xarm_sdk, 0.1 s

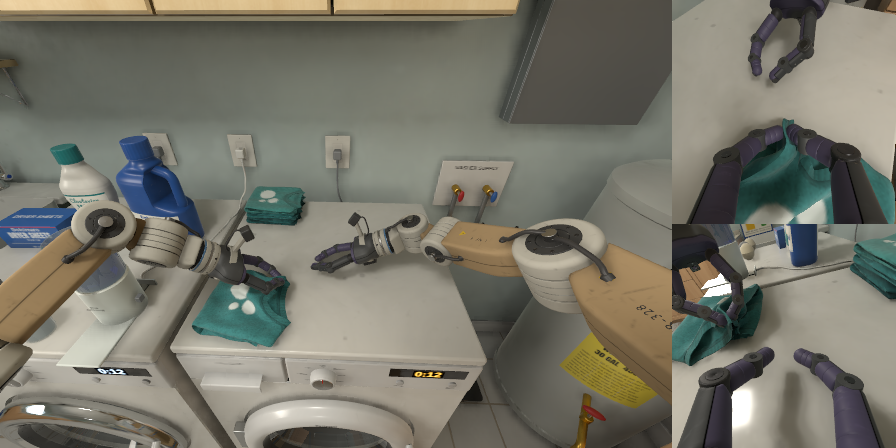R 589 -44 36, 20 88 -43, 92 -32 -22, 20, tips 0 -18 146, 0 18 147. L 535 53 52, 22 -69 -69, -95 -30 0, 0, tips 0 10 145, 0 -7 144. Base. Head -9 36. Camera 114 -13 491, 80 -12 -59, -15 -99 0
right.set_servo_cartesian([589.0, -44.3, 35.7, -152.3, -61.1, 46.0])
right.set_gripper_position(134)
right.move_thumb(0.0, -18.3, 146.0)
right.move_index(0.0, 18.1, 146.8)
left.set_servo_cartesian([534.6, 52.7, 51.8, -180.0, -46.7, -72.6])
left.set_gripper_position(1)
left.move_thumb(0.0, 9.7, 144.5)
left.move_index(0.0, -7.0, 143.8)
base.move(0.0, 0.0, 0.0)
head.move(-8.6, 35.5)

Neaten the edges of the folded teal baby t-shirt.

right.set_gripper_position(136)
right.move_thumb(0.0, -18.8, 146.0)
right.move_index(0.0, 18.3, 146.8)
left.set_servo_cartesian([535.9, 50.8, 51.3, -180.0, -46.7, -73.0])
left.set_gripper_position(0)
left.move_thumb(0.0, -6.1, 136.4)
left.move_index(0.0, 13.9, 132.6)
